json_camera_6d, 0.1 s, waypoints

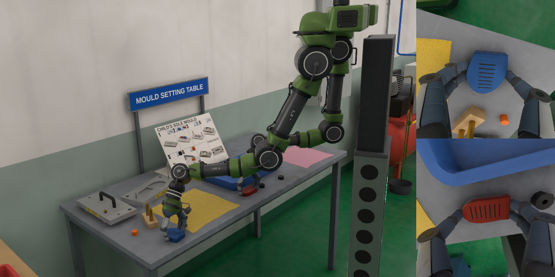R 193 247 1900, 5 95 30, 78 -23 58, 78, tips 0 -48 146, 12 47 146, -12 47 146. L -133 372 1558, 5 95 30, -58 27 -77, 65, tips 0 42 146, 12 -38 147, -12 -41 147. Base. Camera 833, -5 -95 -30
{"right": {"position": [0.193, 0.247, 1.900], "rotation": [-0.618, -0.206, 0.759, 0.784, -0.225, 0.578], "gripper": 0.078, "thumb": [0.000, -0.048, 0.146], "index": [0.012, 0.047, 0.146], "middle": [-0.012, 0.047, 0.146]}, "left": {"position": [-0.133, 0.372, 1.558], "rotation": [0.814, 0.133, -0.565, -0.578, 0.273, -0.769], "gripper": 0.065, "thumb": [0.000, 0.042, 0.146], "index": [0.012, -0.038, 0.147], "middle": [-0.012, -0.041, 0.147]}, "base": [0.000, 0.000, 0.000]}

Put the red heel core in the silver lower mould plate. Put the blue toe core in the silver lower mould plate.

{"right": {"position": [0.178, 0.183, 1.888], "rotation": [-0.611, -0.205, 0.765, 0.790, -0.224, 0.571], "gripper": 0.063, "thumb": [0.000, -0.029, 0.144], "index": [0.012, 0.032, 0.145], "middle": [-0.012, 0.032, 0.145]}, "left": {"position": [-0.130, 0.349, 1.555], "rotation": [0.811, 0.133, -0.570, -0.583, 0.272, -0.766], "gripper": 0.047, "thumb": [0.000, 0.022, 0.142], "index": [0.012, -0.025, 0.144], "middle": [-0.012, -0.025, 0.145]}, "base": [0.000, 0.000, 0.000]}
